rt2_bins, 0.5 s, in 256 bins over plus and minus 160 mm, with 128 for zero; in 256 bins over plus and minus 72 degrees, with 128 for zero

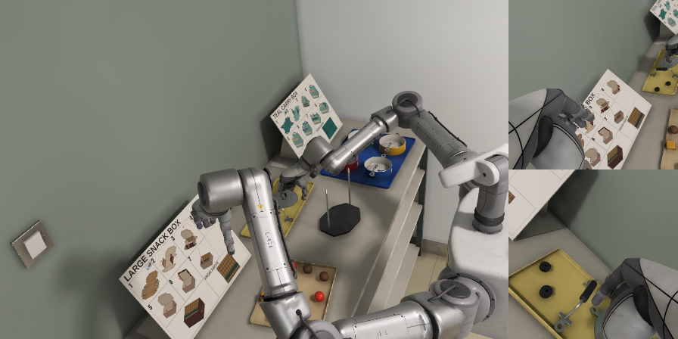R 707 -206 908, 0 0 -100, 98 22 0, 38, tips 12 13 134, 16 88 136, 7 47 80, -10 43 71. L 603 350 1251, 0 -1 -100, -87 50 0, 104, tips 9 10 133, 25 -112 135, 6 -113 135, -11 -113 131. Base. Camera 36 987 1995, 47 -68 -56, -87 -47 -15

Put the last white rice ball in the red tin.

0 116 222 125 129 129 124 162 128 128 128 128 128 128 128 128 128 128 128 128 128 128 128 128 128 128 0 128 128 128 128 128 128 128 128 128 128 128 128 128 128 128
